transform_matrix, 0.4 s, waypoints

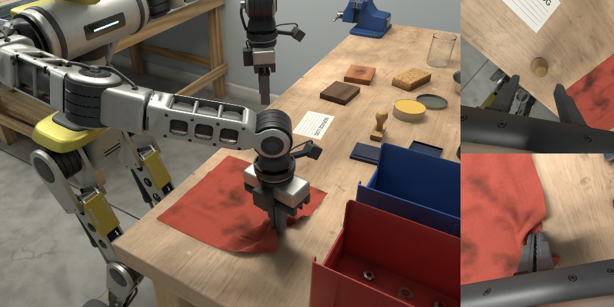R 617 -110 18, 5 7 -100, 98 -19 4, 2. L 431 165 120, 8 -3 -100, 55 -83 7, 55. Camera 850 -600 569, -46 67 -58, 84 55 -3
right matrix: 0.189 0.981 0.052 0.617 0.978 -0.193 0.075 -0.110 0.084 0.037 -0.996 0.018; gripper: 0.002
left matrix: 0.834 0.546 0.075 0.431 0.550 -0.835 -0.035 0.165 0.044 0.070 -0.997 0.120; gripper: 0.055

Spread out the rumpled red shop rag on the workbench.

right matrix: 0.188 0.981 0.048 0.616 0.977 -0.192 0.091 -0.109 0.098 0.030 -0.995 0.019; gripper: 0.004
left matrix: 0.834 0.546 0.075 0.431 0.550 -0.835 -0.034 0.165 0.044 0.070 -0.997 0.120
